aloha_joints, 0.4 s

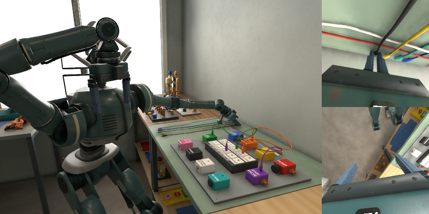R joints 156 45 -110 107 -38 105 -119, 300 -189 367, 0 0 -100, 0 100 0, 110. L joints 14 72 -7 62 47 -49 34, 456 773 16, 46 53 -71, -75 66 0, 10. Torso joints 295. Base. Camera 750 -601 519, -54 80 -27, 83 55 -3
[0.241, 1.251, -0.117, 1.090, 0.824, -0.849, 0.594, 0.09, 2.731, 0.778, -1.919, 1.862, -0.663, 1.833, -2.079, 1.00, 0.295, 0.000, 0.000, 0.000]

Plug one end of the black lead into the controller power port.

[0.187, 1.344, -0.091, 1.257, 0.849, -0.951, 0.619, 0.00, 2.731, 0.779, -1.919, 1.863, -0.663, 1.833, -2.079, 1.00, 0.295, 0.000, 0.000, 0.000]
